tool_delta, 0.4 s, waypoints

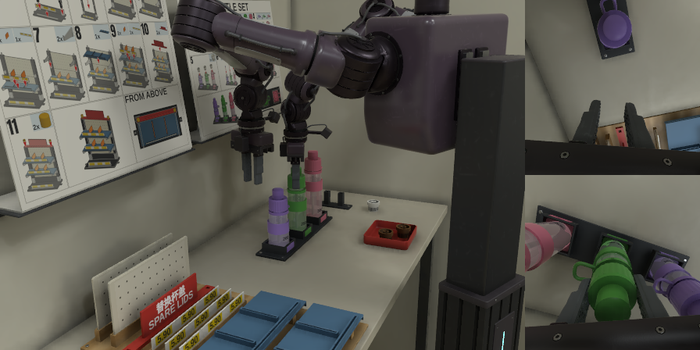R 84 463 1507, 0 100 0, -8 0 -100, 50. L -35 398 1334, 0 100 -1, 69 0 -73, 28. Base. Camera 632, -1 28 96, 100 3 0

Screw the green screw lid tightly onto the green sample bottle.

R500500500500500504490 L500500500 B500500500
